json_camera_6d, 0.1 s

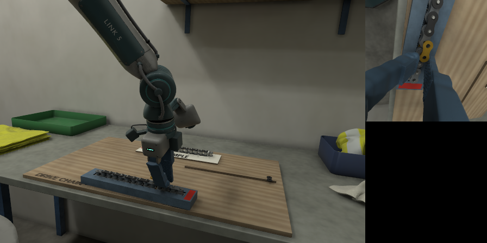R -43 145 628, 4 89 45, 35 -43 83, 13. Base. Camera 345, 5 -97 -22
{"arm": {"position": [-0.043, 0.145, 0.628], "rotation": [-0.937, -0.118, 0.328, 0.346, -0.432, 0.833], "gripper": 0.013}, "base": [0.000, 0.000, 0.000]}

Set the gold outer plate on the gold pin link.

{"arm": {"position": [-0.042, 0.152, 0.629], "rotation": [-0.937, -0.125, 0.326, 0.346, -0.456, 0.820], "gripper": 0.010}, "base": [0.000, 0.000, 0.000]}
